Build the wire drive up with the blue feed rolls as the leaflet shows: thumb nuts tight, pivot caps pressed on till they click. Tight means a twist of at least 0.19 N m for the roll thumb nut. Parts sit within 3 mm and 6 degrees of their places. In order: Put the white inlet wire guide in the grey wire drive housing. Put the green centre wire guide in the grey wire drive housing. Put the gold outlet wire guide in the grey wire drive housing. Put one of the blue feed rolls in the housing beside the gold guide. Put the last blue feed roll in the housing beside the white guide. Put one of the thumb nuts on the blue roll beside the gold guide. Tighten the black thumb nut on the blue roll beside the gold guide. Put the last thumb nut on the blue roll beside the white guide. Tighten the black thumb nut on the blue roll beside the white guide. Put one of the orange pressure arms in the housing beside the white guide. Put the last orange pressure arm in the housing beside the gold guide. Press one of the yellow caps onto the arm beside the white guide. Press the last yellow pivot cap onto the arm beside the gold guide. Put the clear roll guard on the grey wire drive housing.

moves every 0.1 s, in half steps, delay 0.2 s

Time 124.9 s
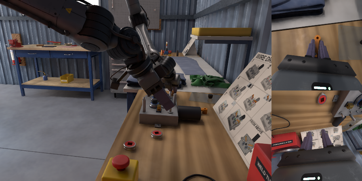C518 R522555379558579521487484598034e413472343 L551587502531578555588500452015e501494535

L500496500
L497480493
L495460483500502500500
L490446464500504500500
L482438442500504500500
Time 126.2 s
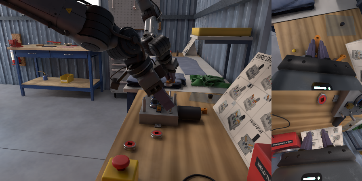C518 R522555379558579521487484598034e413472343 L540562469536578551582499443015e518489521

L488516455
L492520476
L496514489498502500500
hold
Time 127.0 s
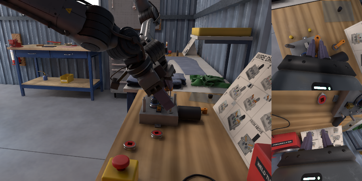C518 R522555379558579521487484598034e413472343 L536566456538578549579499439015e515491510

L500506500
L500508500
L500512500
L500514500
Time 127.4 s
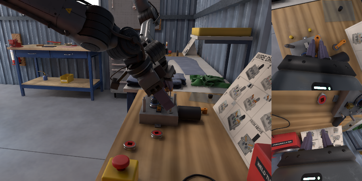C518 R522555379558579521487484598034e413472343 L536567456538578550579500439015e514492509

L500514500
L500514500
L500514500
L500512500
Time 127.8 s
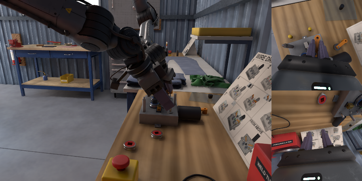C518 R522555379558579521487484598034e413472343 L536570456538578550580501439015e512493508

L500510500
L500512500
L500512500
L500510500
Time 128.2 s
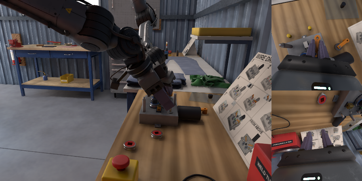C518 R522555379558579521487484598034e413472343 L536573456538578550580501439015e510494507

L500506500
hold
hold
L500502500500500500515
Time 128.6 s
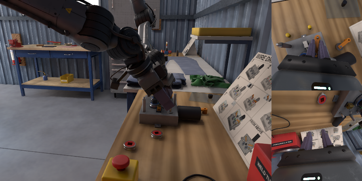C518 R522555379558579521487484598034e413472343 L536575456538578550579500439015e510494507

L500502500500500500508
hold
hold
hold
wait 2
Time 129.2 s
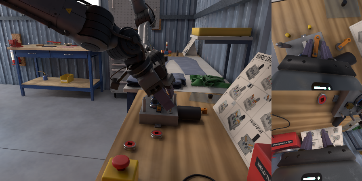C518 R522555379558579521487484598034e413472343 L536575456538578550579500439028e510494507

hold
L504488499
L509464497498504502500
L533458488495520505508
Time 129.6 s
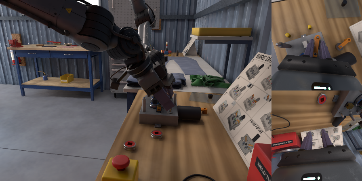C518 R522555379558579521487484598034e413472343 L536574455538578550579500439023e510494507

L567474475492542509500
L590498463488558512500
L597520458487564516500
L595536460491562519500
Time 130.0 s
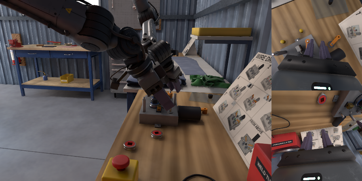C518 R522555379558579521487484598034e413472343 L549569450544583533560501420023e514492514

L586544463493558517500
L566544469494548513500e481508482
L542544481494532509500
L522534490497518506500
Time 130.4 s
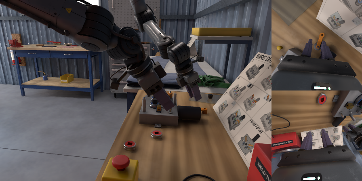C518 R522555379558579521487484598034e413472343 L567577442543590511522501402031e509494513

L509516496497508504500
hold
L498502502
hold
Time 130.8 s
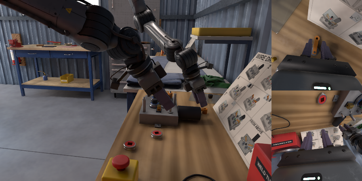C518 R522555379558579521487484598034e413472343 L570581441540591505513500401031e509494511

hold
L498514500
L498528500500502500500
L498528500
L500520498500500500469
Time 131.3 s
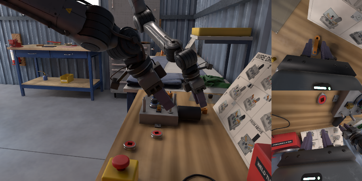C518 R522555379558579521487484598034e413472343 L570584441540591505513500401031e509494510

L500512498
L500504500
hold
hold
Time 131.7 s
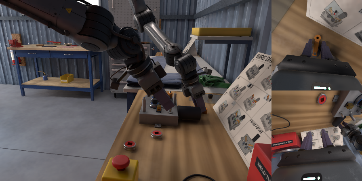C518 R522555379558579521487484598034e413472343 L570587441540591505513500401030e509494508

hold
L500496500
L498476500500502500500
L496452497500506500500
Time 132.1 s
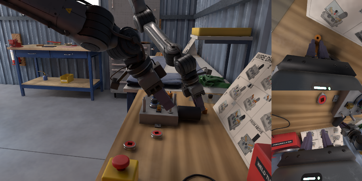C518 R522555379558579521487484598034e413472343 L570587441540591505513500401015e509494508

L489428494500514500500
L476414488500524500500
L457412478502542500500
L444418472502558500500
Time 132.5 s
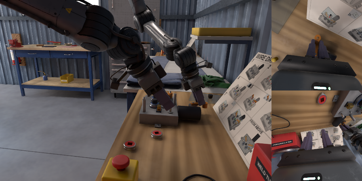C518 R522555379558579521487484598034e413472343 L568575440541591502505500400015e509494518

L437438468500566500500e482500545
L433462468500570500500e480502533
L431484467500570502500
L433496468500568502500
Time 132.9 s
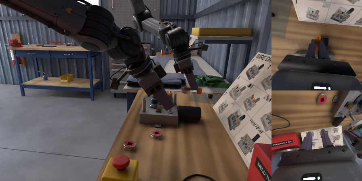C518 R522555379558579521486484598034e413472343 L555560434538591485462501407015e506494528

L432504470500568500500
L432510470500566500500
L441520475500558502500e507498495
L451528481500548502500
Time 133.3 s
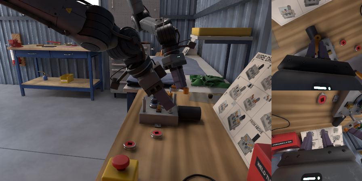C518 R522555379558579521487484598034e413472343 L540559427526591468421501439015e507493530

L466532488500532502500
L481528493500518500500
L491516494500510500500
hold
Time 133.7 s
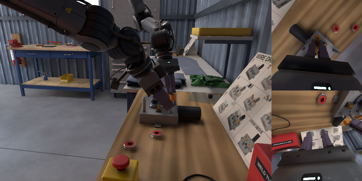C518 R522555379558579521487484598034e413472343 L531565424514591462406500466015e509492529

hold
hold
L502500502500498500500
L504502503
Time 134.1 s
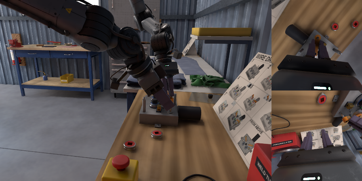C518 R522555379558579521487484598034e413472343 L530566423513591462405501468015e509492528

L502506502
L500508500
L500512500
L502514500
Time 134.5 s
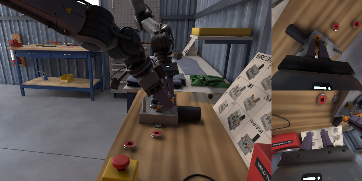C518 R522555379558579521487484598034e413472343 L530568423514591462405501468015e509492528

L502514500
L500514500
L500514500
L500512500
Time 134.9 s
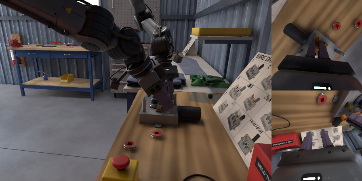C518 R522555379558579521487484598034e413472343 L530571423513591462405500468015e509492528

L500510500
L500512502
L500512502
L500510500
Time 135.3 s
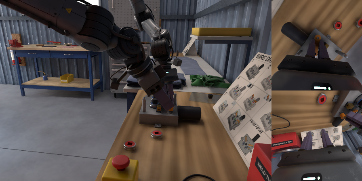C518 R522555379558579521487484598034e413472343 L530574423513591462405500468015e509492527

L500506500
hold
hold
L500502502500500500515
L500502502500500500505
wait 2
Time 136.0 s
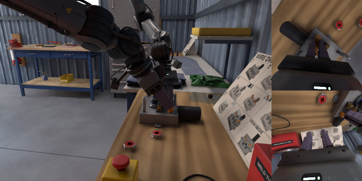C518 R522555379558579521487484598034e413472343 L530575423513591461405500468015e509493527

hold
hold
L502486500
L503464507498500500500e495498517
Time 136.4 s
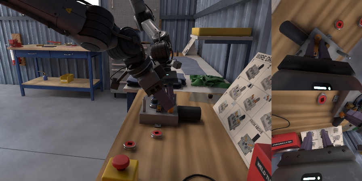C518 R522555379558579521487484598034e413472343 L530576424513591462405500468020e509493527

L506446525496502499512
L509438554492504499500
L518452580491506496500
L521480599489508496500
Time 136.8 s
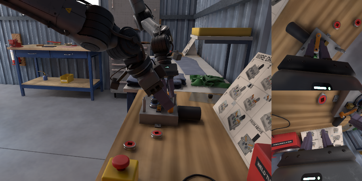C518 R522555379558579521487484598034e413472343 L531565429514590458405500469022e509490536

L522502605486510498500e483452605
L521514609484510497500
L520528605484508497500
L519544597487506496500
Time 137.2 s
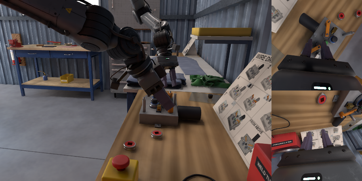C518 R522555379558579521486484598034e413472343 L536564452513585449403500475032e506480558

L517558584489506496500
L514564572490506498500
L511560553492504499500
L506552534496502499500
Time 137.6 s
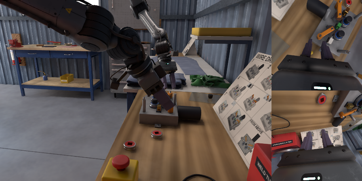C518 R522555379558579521487484598034e413472343 L540575471512580441402500480032e503475566

L501536516498502500500
L501516506
hold
hold
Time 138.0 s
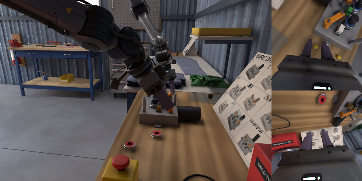C518 R522555379558579521487484598034e413472343 L541583476511578439402500482032e503476564

hold
L500514500
L500526500502498500500
L498528498
L500522500
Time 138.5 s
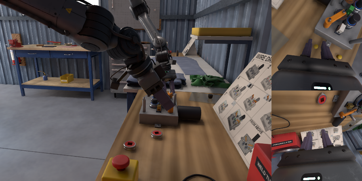C518 R522555379558579521487484598034e413472343 L541585476511578439402500482032e503478563

L500512500
hold
hold
L500500500500500500468
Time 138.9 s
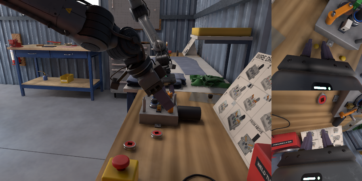C518 R522555379558579521487484598034e413472343 L541589476512579440402500481032e503479561

hold
hold
hold
hold
hold
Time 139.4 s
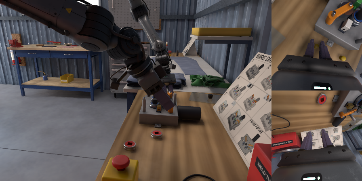C518 R522555379558579521487484598034e413472343 L541589476512579440402500481016e503479561

L500496500
L500480498500498500500
L499462492500496500500
L500444478500488500500
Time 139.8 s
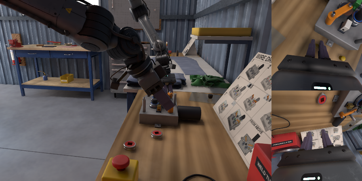C518 R522555379558579521487484598034e413472343 L541587475512579440402500480015e502479562

L498432463500480500500
L496428455500476500500
L497432451500474500500
L497450449498472500500
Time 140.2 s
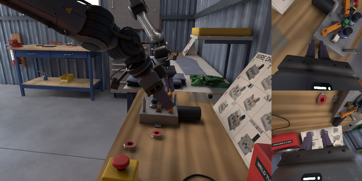C518 R522555379558579521487484598034e413472343 L540573468520579442405500468015e500476566

L497472451498474500500
L496496465500482498500
L500512480500488498500
L500512490500494500500
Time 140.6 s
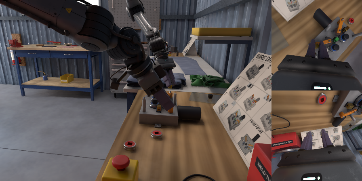C518 R522555379558579521487484598034e413472343 L539566459530579446413500451015e497480563

hold
hold
hold
L500504500
L500506500
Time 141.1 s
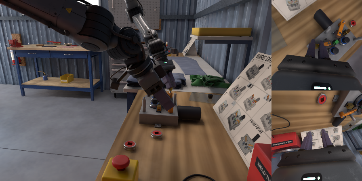C518 R522555379558579521487484598034e413472343 L540568457532579447414500449015e496481562

L500508500498500500500
L500508500
L500508500
L500506500
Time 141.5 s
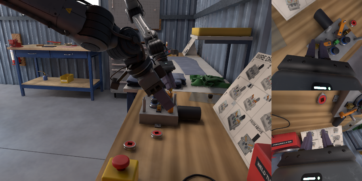C518 R522555379558579521487484598034e413472343 L540569457532578446414500449015e496482561

L500508500
L500510500
L500510500
L500514502
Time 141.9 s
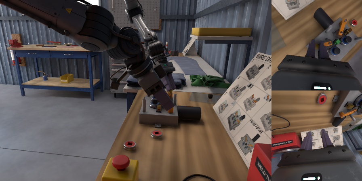C518 R522555379558579521487484598034e413472343 L540571457532578446414500449015e496482560

hold
hold
L500506500
L500500500
L500498500
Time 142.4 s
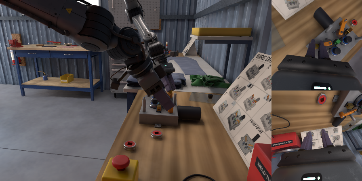C518 R522556379558579521487484598034e413472343 L540571457532578446414500449015e495482560

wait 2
L500498500500500500515
L500498500500500500510
hold
L500498502
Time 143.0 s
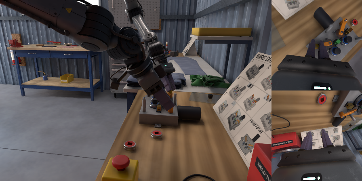C518 R522555379558579521487484598034e413472343 L540571457532578446414500449016e496482560

L495488505
L488468510502504500500
L469462527502514500507
L440476550502524500500
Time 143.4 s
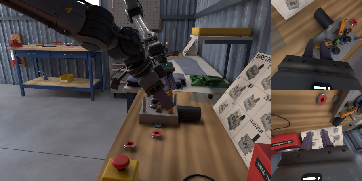C518 R522555379558579521487484598034e413472343 L539569458532578446414500449025e496480563

L417500566504532503500
L410520569504534503500
L427544558504530501500
L450568542502520500500
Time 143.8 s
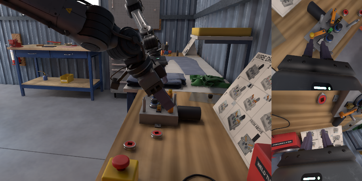C518 R522555379558579521487484598034e413472343 L525565469520580443406500467032e494470574

L471574523502512502500
L483564513502508500500
L493542507
L495518503
